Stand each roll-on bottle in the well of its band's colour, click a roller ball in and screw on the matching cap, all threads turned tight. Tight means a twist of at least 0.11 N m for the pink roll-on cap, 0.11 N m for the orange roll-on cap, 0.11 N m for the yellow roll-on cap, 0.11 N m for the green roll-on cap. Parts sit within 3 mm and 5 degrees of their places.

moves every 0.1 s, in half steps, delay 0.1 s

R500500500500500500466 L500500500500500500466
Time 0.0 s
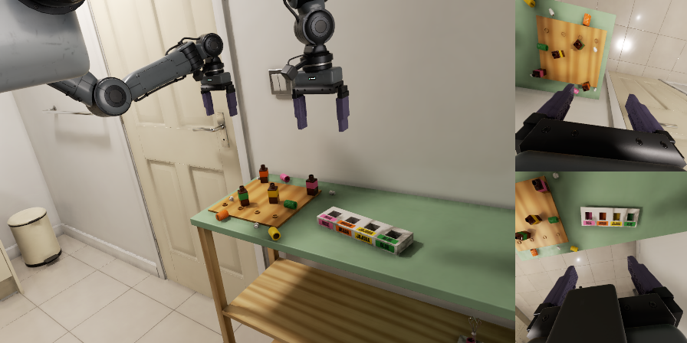C521 R528559458500600500579500439094e532461391 L460563554500600500421500561094e397529494

R495510506 L500508490
R488524516 L500522474
R475542529 L499542453
R465560544 L499558433
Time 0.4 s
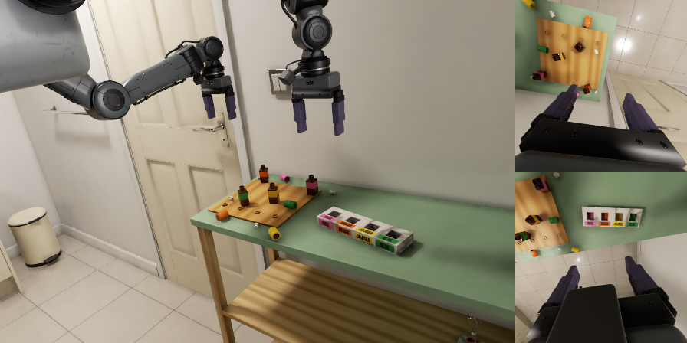C521 R526563461500600500579500439079e531462393 L460566550500600500421500561076e396531492

R460572550 L498566422
R458576551 L498568419
R458574551e474542571 L499568420
R459574552e469542572 L499568420
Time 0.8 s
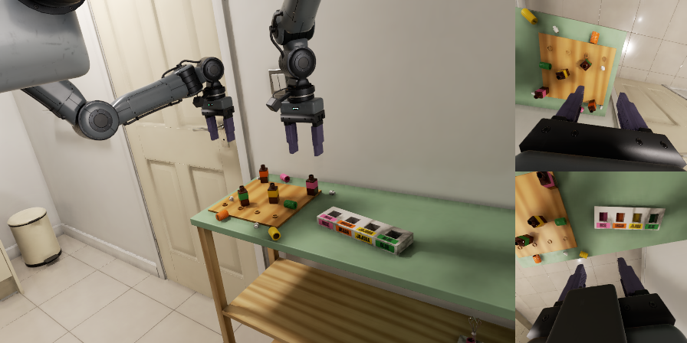C521 R517579472500600500579500439060e528471407 L460581533500600500421500561060e390540481

R461574553 L500568423
R459574552 L498568422
R460570550 L500566423
R463566547 L499562428
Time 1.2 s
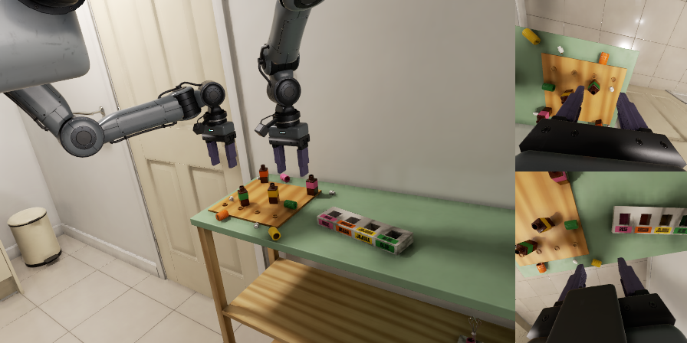C521 R508595483500600500579500439060e520482422 L460596516500600500421500561060e383546472

R470554538 L499550440
R480536525 L498534460
R492518514 L501518480
hold
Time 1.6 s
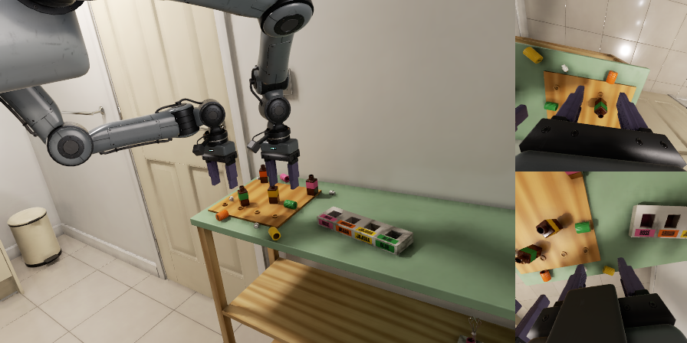C521 R502606490500600500579500439060e511491431 L459606504500600500421500561060e378549467

L501500498
hold
hold
B503498497
B511495491
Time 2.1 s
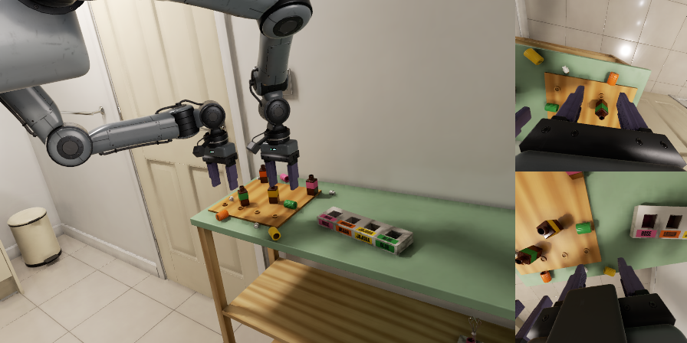C521 R502606490500600500579500439060e510492432 L460606504500600500421500561060e378549467

B521489482
B531483473
B540478466
B547475460
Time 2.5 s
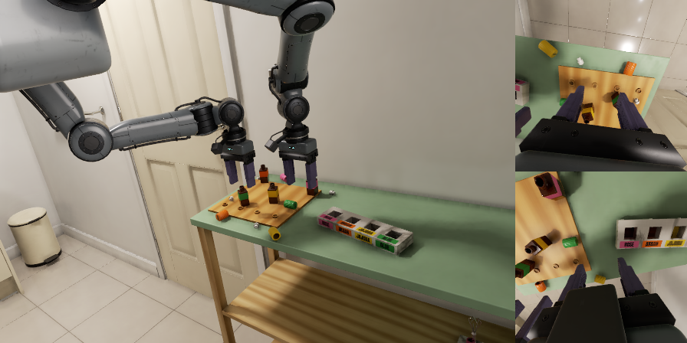C521 R518606488500600500575500434060e520492430 L476606504500600500425500566060e389549471

B551472456
B554469453
B555468452
B555469452
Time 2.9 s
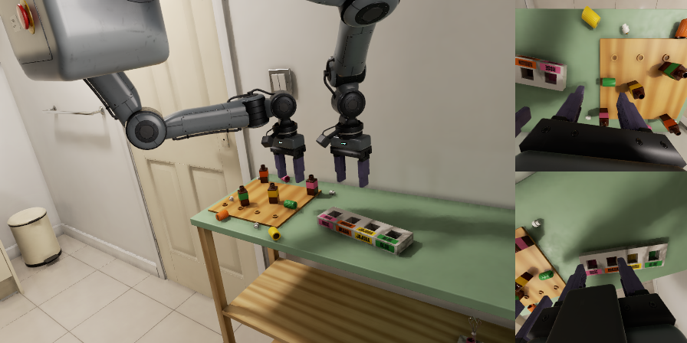C521 R553606480500600500565500424060e545492422 L514606501500600500435500576060e421549481

B552472455
B546475460
B540478465
B532482472
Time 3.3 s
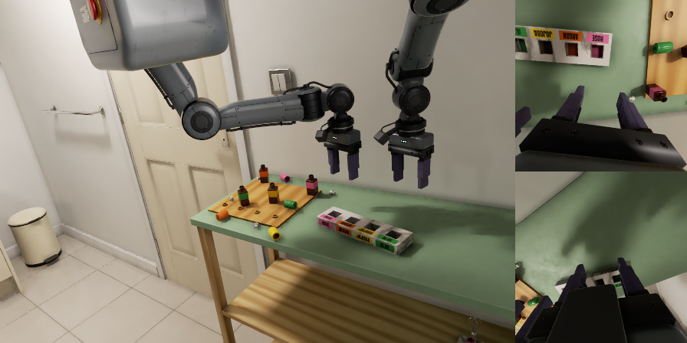C521 R585606467500600500554500416060e570492410 L549606494500600500446500584060e455549486

B523488480
B512494489
hold
R494502501
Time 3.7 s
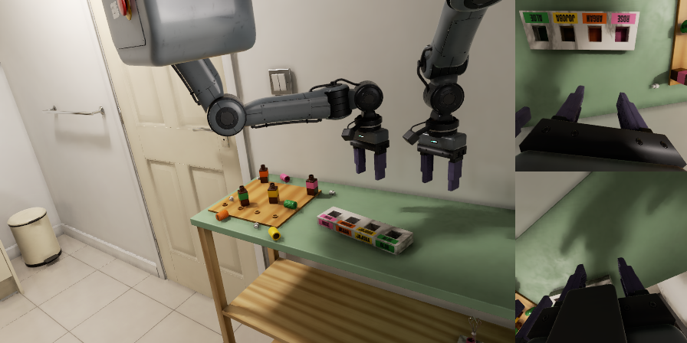C521 R597606461500600500550500413060e581492404 L562606490500600500450500587060e472549486

hold
hold
hold
hold
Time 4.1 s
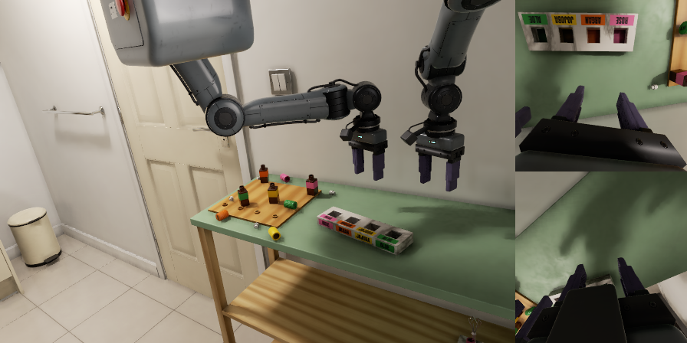C521 R596606461500600500550500413060e581492404 L561606490500600500450500587060e471549486

L484502518500504500488
L466502537500510500500
L441506558500516500500
L429506571500518500500
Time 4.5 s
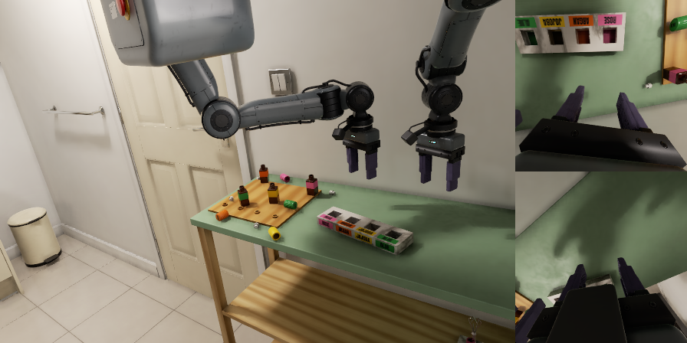C521 R596606461500600500550500413060e581492404 L556606495500600500455500589060e468550487

L422508579500520500500
L424508580500520500500
L424506580502520501500
L425506579502520501500
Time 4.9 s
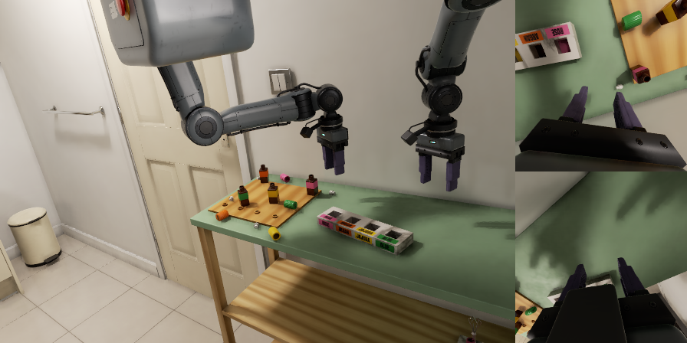C521 R596606461500600500550500413060e581492404 L539608513501600500469501595048e455554486

L424506580500520500500
L422506579499522502500
L424506577502522501500
L425508579502520501500
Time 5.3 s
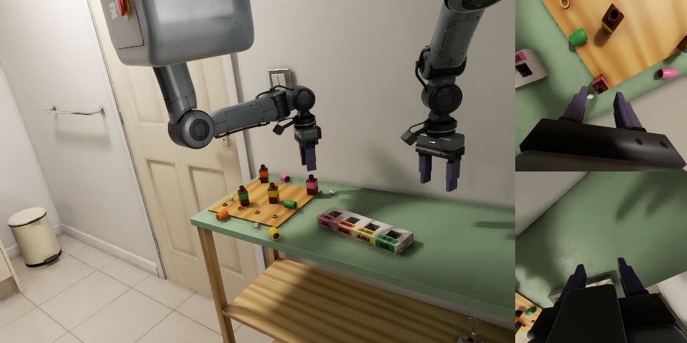C521 R596606461500600500550500413060e581492404 L522609530500600499485501599048e448554483

L424506580500520500500
L425506579500520500500
L425506579502520501500
L425506579502520501500
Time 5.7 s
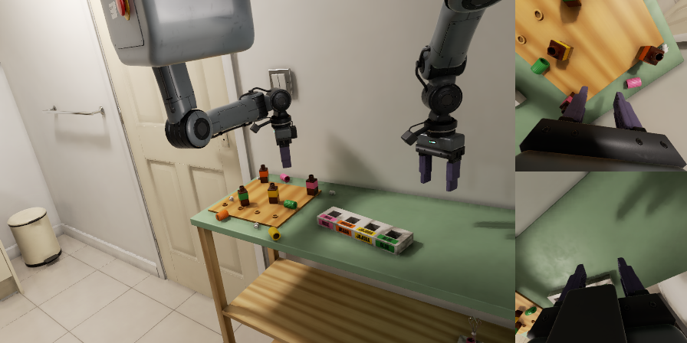C521 R596606461500600500550500413060e581492404 L503611550500600500502500600048e447554484

L426506577500520500500
L431506571500518500500
L449502554502514501500
L468502534502508501500
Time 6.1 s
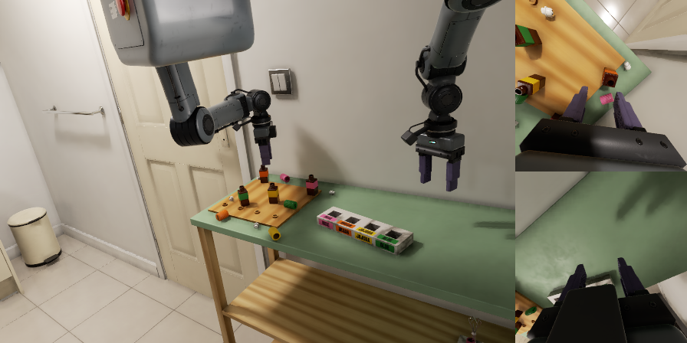C521 R596606461500600500550500413060e581492404 L490612564501600500515500599048e448554488

L486502514
hold
hold
hold
hold
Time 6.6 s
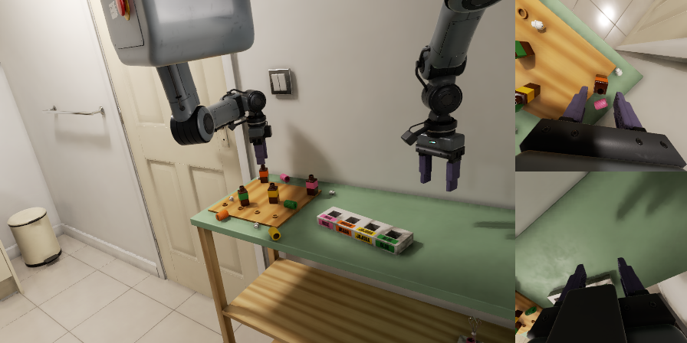C521 R596606461500600500550500413060e581492404 L487612567500600500517500599048e448554491

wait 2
L500512500500502500500
L498524499500504500500
L498534499500504500500
L500540497500504500500
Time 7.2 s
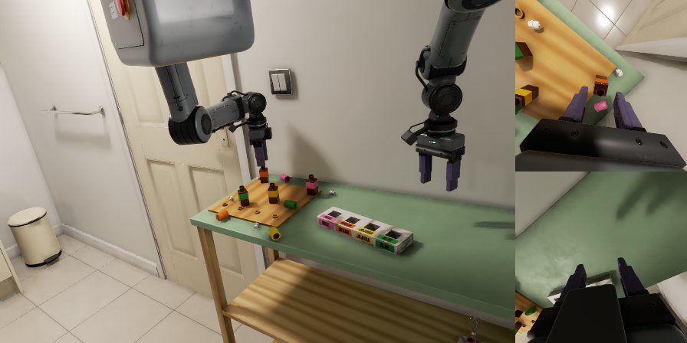C521 R596606461500600500550500413060e581492404 L487615567500600500519500598048e446554492

L498538499
L498532499500500500460
L500522500500500500460
L500514500500500500460
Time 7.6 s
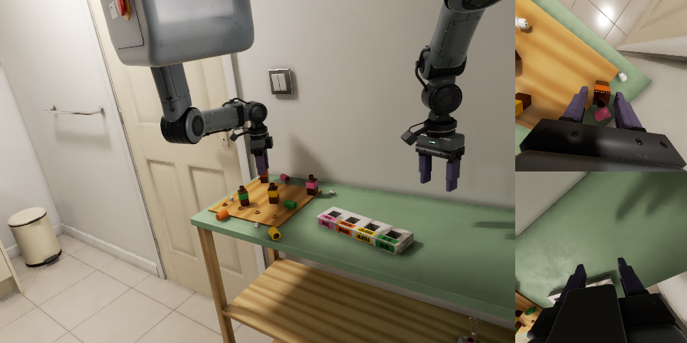C521 R596606461500600500550500413060e581492404 L487623566500600500520500598048e440554496

L500508500
L500502500500500500467
hold
hold
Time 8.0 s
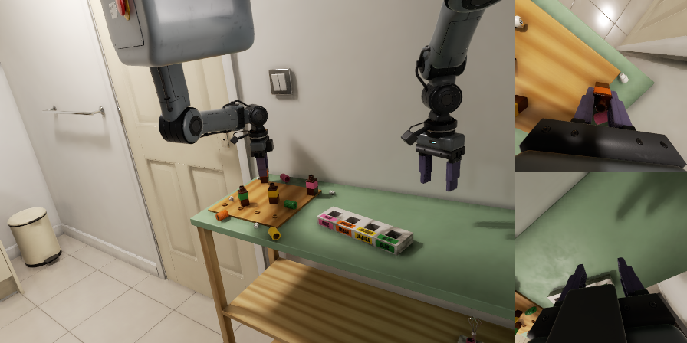C521 R596606461500600500550500413060e581492404 L487625566500600500520500598027e439554496

L502480497500502500500
L507460491
L524462463500506500500
L539474434500514500500
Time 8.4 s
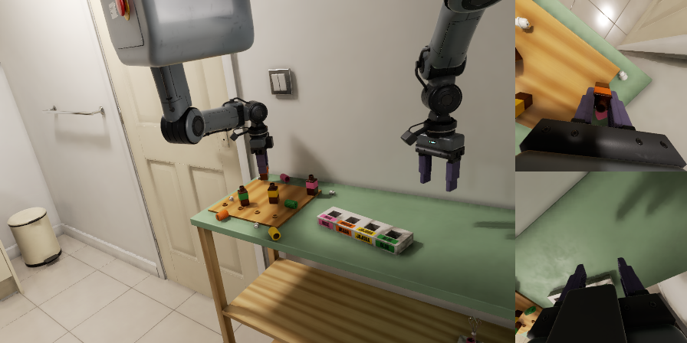C521 R596606461500600500550500413060e581492404 L488620565500600500521500598027e442554494

L547488418500516500500
L551496413500518500500
L554500413500518500500
L554500413498518499500
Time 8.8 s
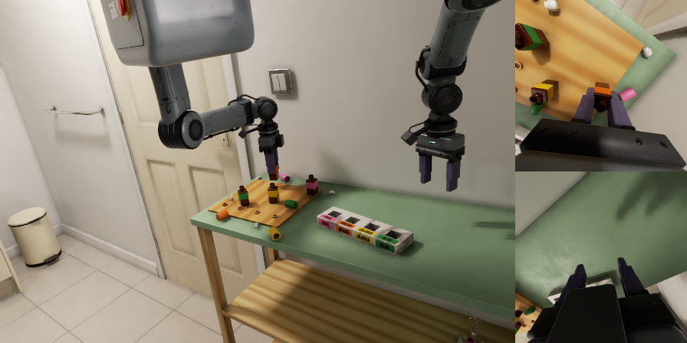C521 R596606461500600500550500413060e581492404 L497617549500600501532500595027e441555485

L551500413498518499500
L552500411498516499500
L554500413500516500500
L554500413500518500500
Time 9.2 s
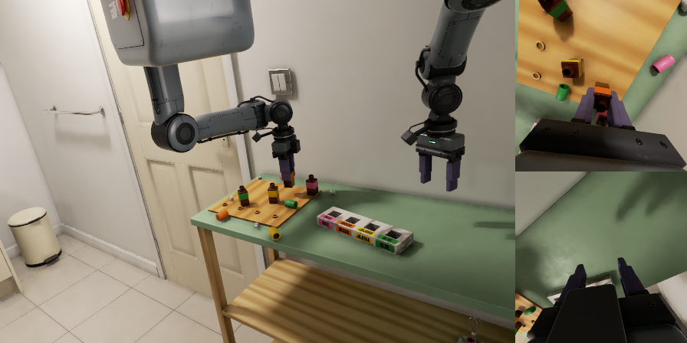C521 R596606461500600500550500413060e581492404 L509617529500600500545500590027e438555481

L552500411497518500500
L552500411497518500500
L555500411500518500500
L554500413500518500500
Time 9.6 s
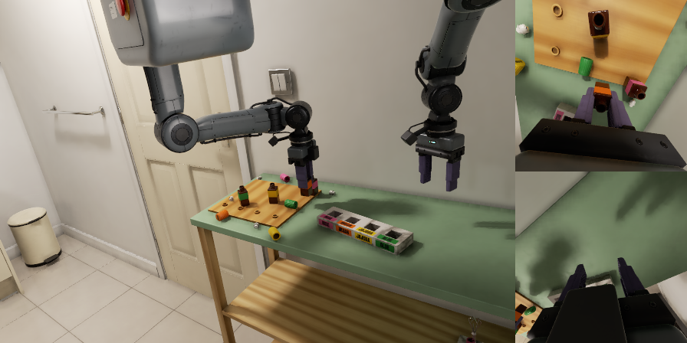C521 R596606461500600500550500413060e581492404 L522617507499600500558500582027e440555484

L551500413498518499500
L552498411498516499500
L552498411500516500500
L554500413500518500500
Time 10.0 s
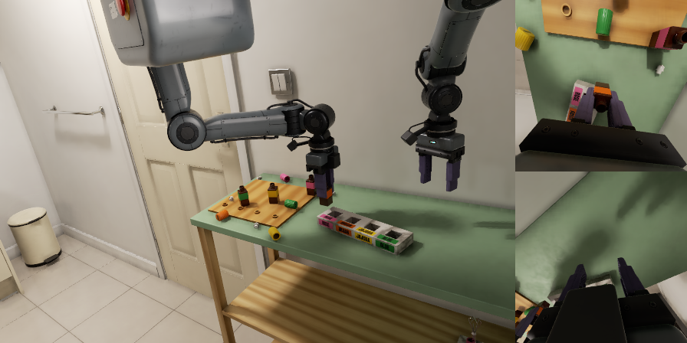C521 R596606461500600500550500413060e581492404 L532617490500600500567500574027e446555485

L551502416498518499500
L544506425498514499500
L528504455500508500500
hold
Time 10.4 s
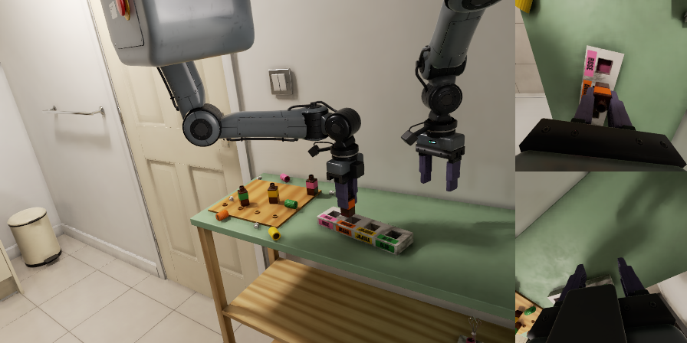C521 R596606461500600500550500413060e581492404 L543618471500600500576500565027e458553485

L499500502
L497500500498500499500
hold
hold
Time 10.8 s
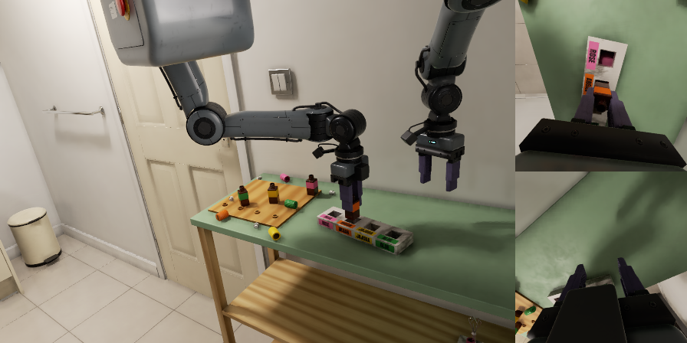C521 R596606461500600500550500413060e581492404 L544618470500600500576500564027e459553485

hold
L500510500
L501520498
L500522500
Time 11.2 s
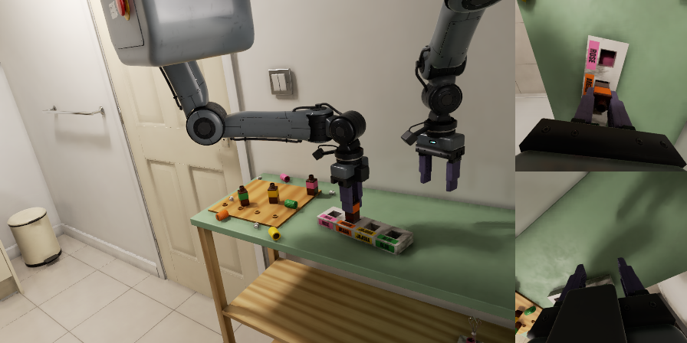C521 R596606461500600500550500413060e581492404 L544619469500600500577500564027e459553486

L500522500e511496519
L500520500e510496516
L500514500e504500508
L500508500e500500503
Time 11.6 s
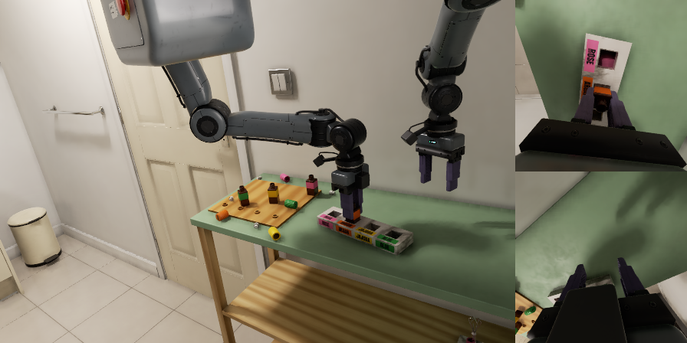C521 R596606461500600500550500413060e581492404 L545624470500600500576500564027e461552489

L500502500
hold
hold
L500500500500500500513
hold
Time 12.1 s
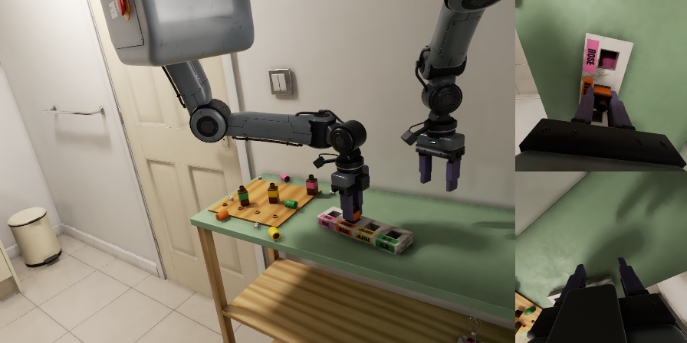C521 R596606461500600500550500413060e581492404 L544625470500600500576500564027e461552489

hold
hold
hold
hold
L500486500
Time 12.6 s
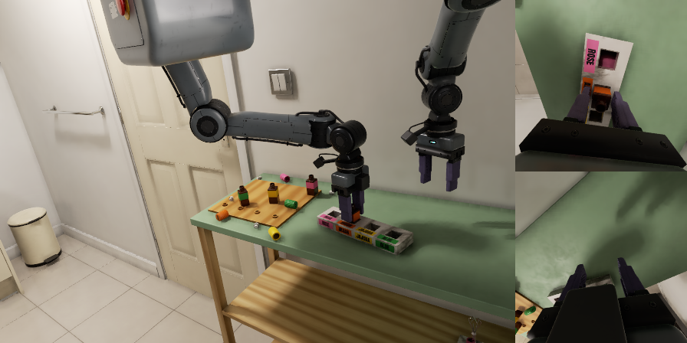C521 R596606461500600500550500413060e581492404 L544625470500600500576500564040e461552489

L499470502
L496458512
L490456528500498500508
L483466553500494500500
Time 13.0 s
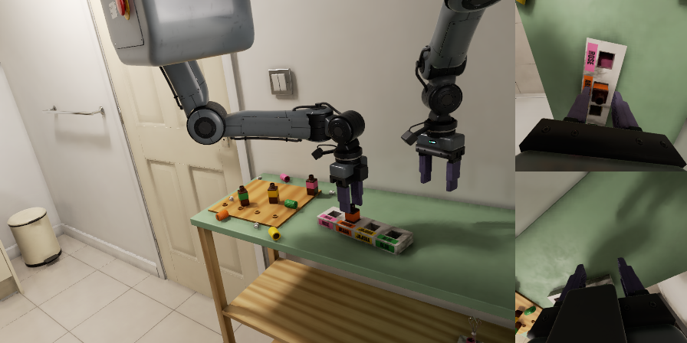C521 R596606461500600500550500413060e581492404 L544617471500600500576500565040e459553486

L476480573502492501500
L471490589502490501500
L470494596500490500500
L467496599500490500500
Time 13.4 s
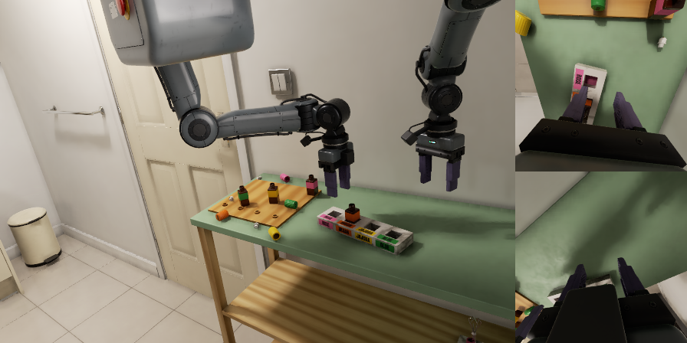C521 R596606461500600500550500413060e581492404 L538613488500600500572500569048e453554484

L469496598500490500500
L467498596502490501500
L469496598502490501500
L471496595500490500500
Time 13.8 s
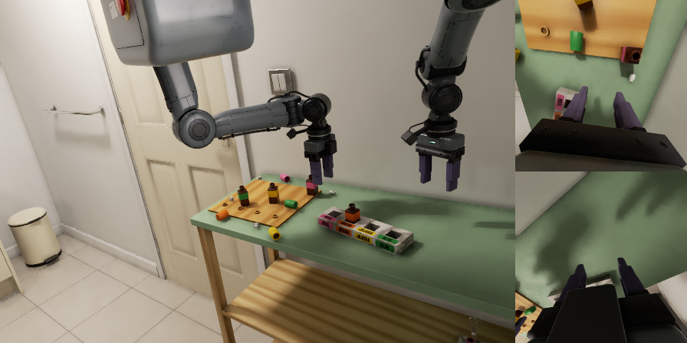C521 R596606461500600500550500413060e581492404 L530612513500600500566500575048e450554484

L474496584500490500500
L480498561502492501500
L487498538
L494498518
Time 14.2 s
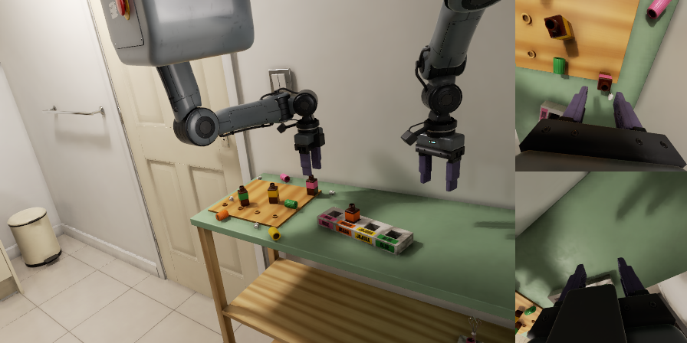C521 R596606461500600500550500413060e581492404 L526612526500600500562500579048e451554486

hold
hold
hold
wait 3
L500512500
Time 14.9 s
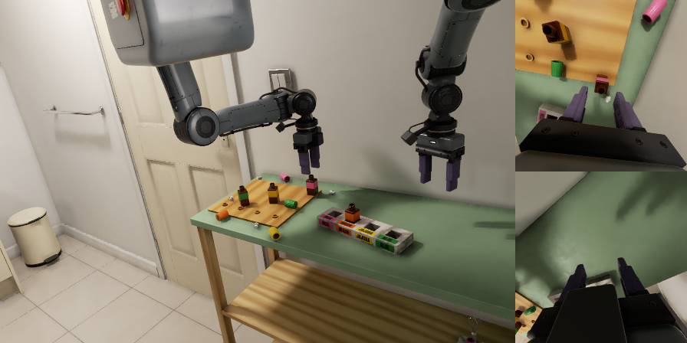C521 R596606461500600500550500413060e581492404 L526612528500600500562500579048e451554487

L499526502500498500500
L499536502
L500540500
L499540502
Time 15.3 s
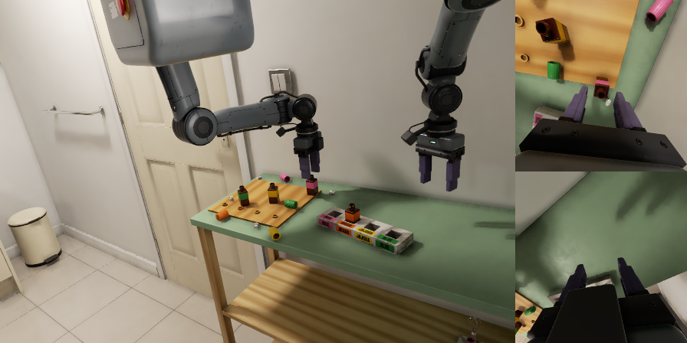C521 R596606461500600500550500413060e581492404 L526618528499600500561500579048e449554492

L499532502498500499460
L500522500498500499460
L500514500501500498460
L500508500
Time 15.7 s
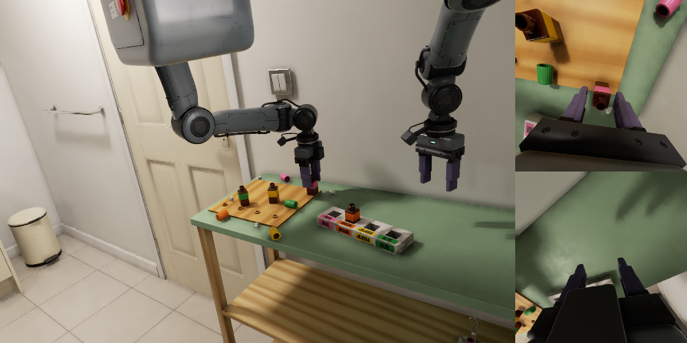C521 R596606461500600500550500413060e581492404 L525624528500600499561501579048e448554495

L500502500500500500461
L500500500
L500500500
hold
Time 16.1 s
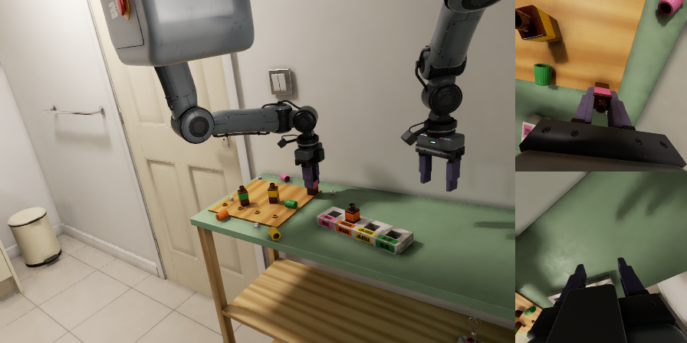C521 R596606461500600500550500413060e581492404 L526625528500600500561500579027e447554496

hold
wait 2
L502476494
L504456485500502500500
L511462450500506500500
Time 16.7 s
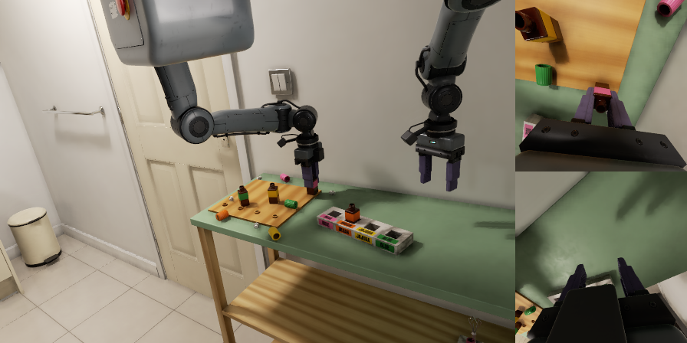C521 R596606461500600500550500413060e581492404 L526623528500600500561500579027e447554495

L517476417500510500500
L519490395499514502500
L522498392499516502500
L522500392500514500500
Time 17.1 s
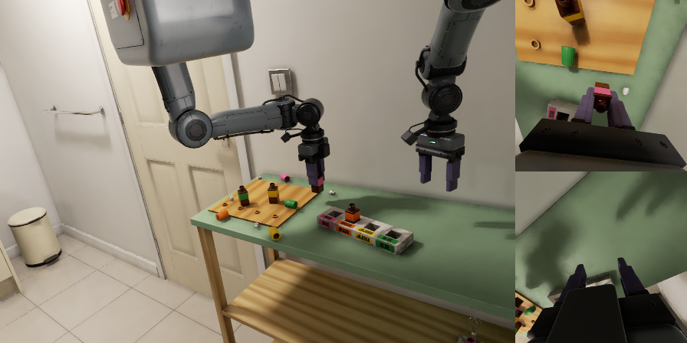C521 R596606461500600500550500413060e581492404 L529617511500600500567500575027e447554487

L520500394500514500500
L521504396498514499500
L519506408498512499500
L512504446
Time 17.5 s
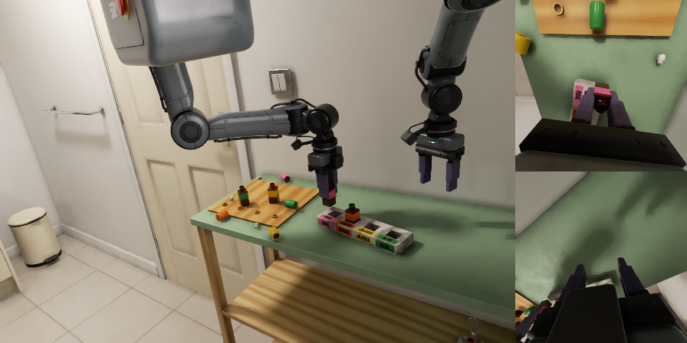C521 R596606461500600500550500413060e581492404 L533617488500600500574500567027e447554486

L505500484
L500500500
L499500502500502500500
L500500500
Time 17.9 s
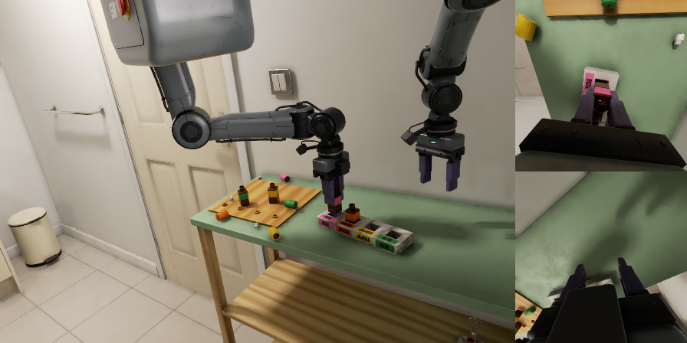C521 R596606461500600500550500413060e581492404 L535618481500600500576500565027e449554486

L500500500500500500500
hold
hold
hold
L500508503
